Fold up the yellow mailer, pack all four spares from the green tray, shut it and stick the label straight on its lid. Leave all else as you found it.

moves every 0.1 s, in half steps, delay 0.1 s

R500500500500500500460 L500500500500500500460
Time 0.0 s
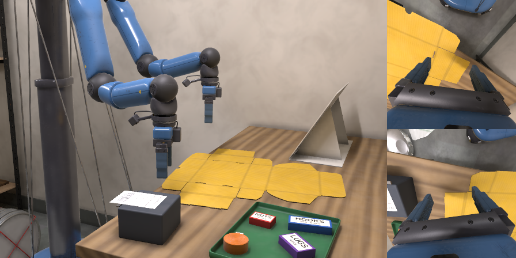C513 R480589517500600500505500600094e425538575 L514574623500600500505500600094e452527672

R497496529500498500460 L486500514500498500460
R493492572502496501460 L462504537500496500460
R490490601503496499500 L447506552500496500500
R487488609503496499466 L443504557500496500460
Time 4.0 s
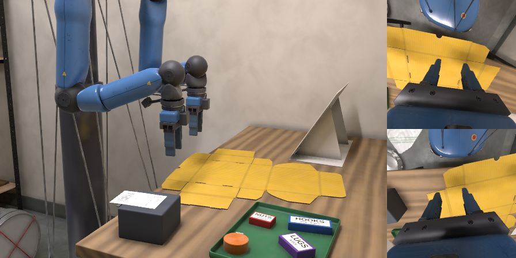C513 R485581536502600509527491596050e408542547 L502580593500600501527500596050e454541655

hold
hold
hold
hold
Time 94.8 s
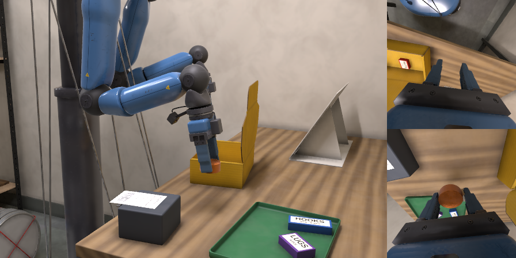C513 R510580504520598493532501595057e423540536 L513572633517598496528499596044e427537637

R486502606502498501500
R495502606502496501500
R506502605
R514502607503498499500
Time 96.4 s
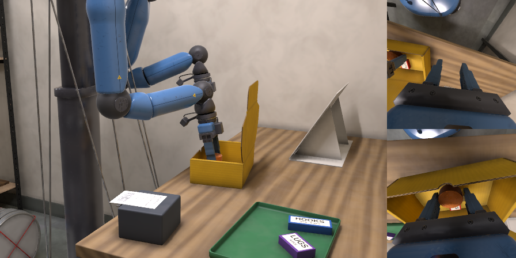C513 R518603574520598494528501596057e443542530 L513572633517598496528499596044e427537637

R500522500
hold
hold
R500500500
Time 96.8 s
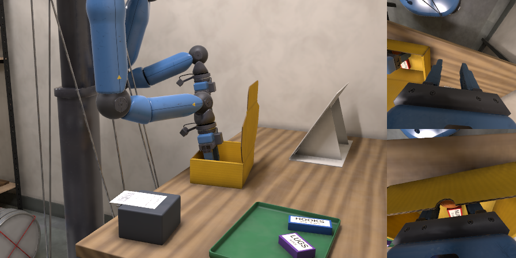C513 R518608574520598494528500596057e443542530 L513572633517598496528499596044e427537637

R500500500500500500509
hold
hold
hold
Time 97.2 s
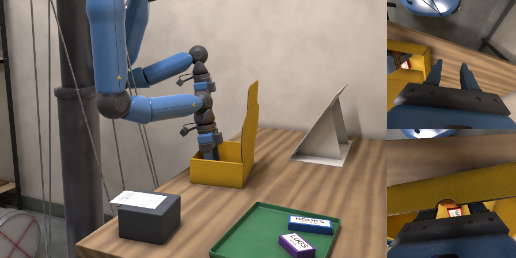C513 R518608574520598494528500596066e443542530 L513572633517598496528499596044e427537637

R500492500
R500454500
R500414500
R500398500
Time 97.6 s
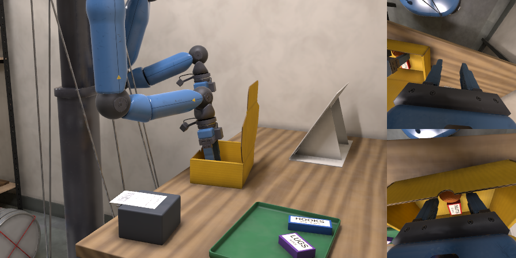C513 R518601574520598494528500596066e442542530 L513572633517598496528499596044e427537637

R498400493500500500506
R493424469
R486454443
R481478417
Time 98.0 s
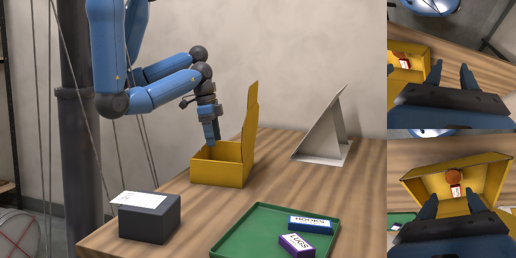C513 R516581568520598495528500596072e440542528 L513572633517598496528500596044e427537637

R476494402
R474500397
R474500397498498499500
R478500399
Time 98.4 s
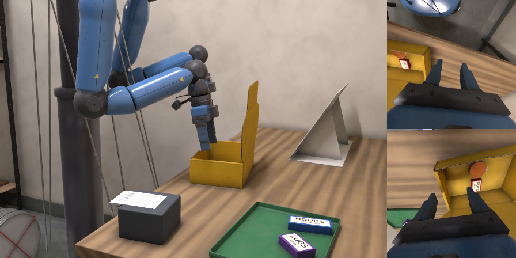C513 R511580546520598495527500596072e425541524 L513572633517598496528499596044e427537637

R483502401
R497502404
R511502406
R529502410
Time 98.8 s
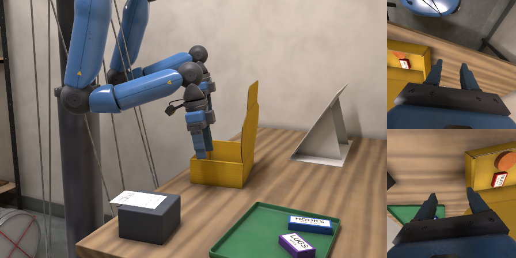C513 R510581524520598495527499596072e420539531 L513572633517598496528499596044e427537637

R545502414
R560502418499498502500
R572502421
R575500424498500499500
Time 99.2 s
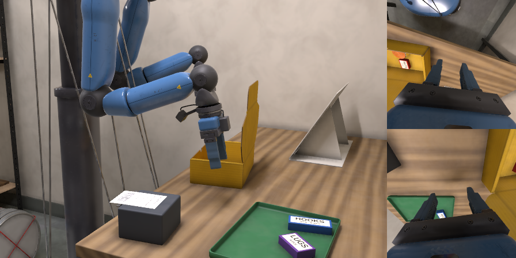C513 R522581506520598495526499597072e436542532 L513572633517598496528499596044e427537637

R576500427
R579500430
R580500433
R584500439
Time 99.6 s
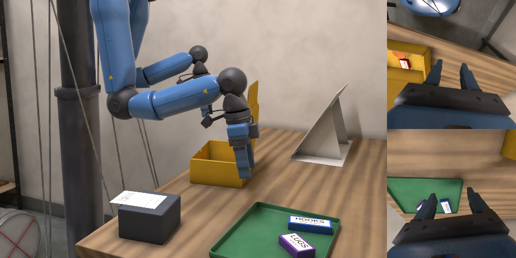C513 R539582490520598495526500597072e456541524 L513572633517598496528499596044e427537637

R588500445500498500500
R590502447
R591502448
R588500451
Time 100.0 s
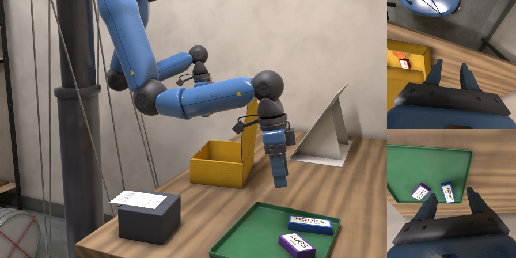C513 R559582478519598495525500597072e476535514 L513572633517598496528499596044e427537637

R578498455
R550498472
R520500488
R505500498
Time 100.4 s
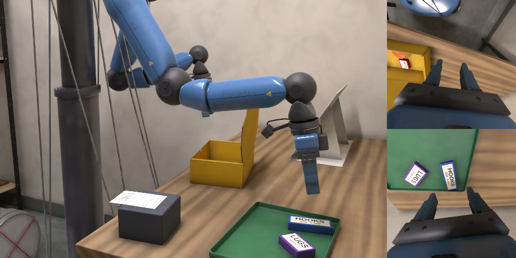C513 R571582471519598495525500597072e487528509 L513572633517598496528499596044e427537637

hold
hold
hold
R498542499500500500497
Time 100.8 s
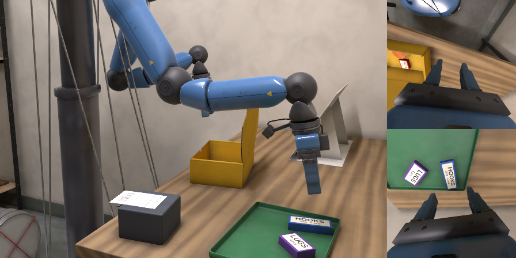C513 R571582471520598495525500597072e487528508 L513572633517598496528499596044e427537637

R498584499
R497590501
R498576499
R498564499499500497497
